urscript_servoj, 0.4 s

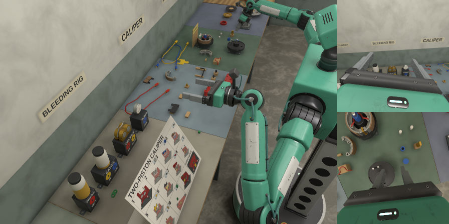R joints 81 72 -76 66 -93 74 -6, 645 -694 150, 34 -1 -94, -3 -100 0, 44. L joints 8 75 46 141 58 -76 -149, 443 436 500, 99 9 -7, 7 -97 -22, 110. Torso joints 629. Base. Camera 123 1072 1099, 40 -58 -71, -86 -51 -6
servoj([1.4175, 1.2649, -1.3252, 1.1469, -1.6150, 1.2939, -0.1004]) # right
rq_move(152) # right
servoj([0.1378, 1.3062, 0.7968, 2.4671, 1.0063, -1.3279, -2.6074]) # left
rq_move(0) # left
set_torso([0.629])
set_base([0.000, 0.000, 0.0000])

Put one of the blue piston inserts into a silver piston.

servoj([1.3412, 1.1864, -1.3167, 0.8772, -1.5913, 1.2021, -0.2045]) # right
set_base([0.000, 0.000, -0.0004])
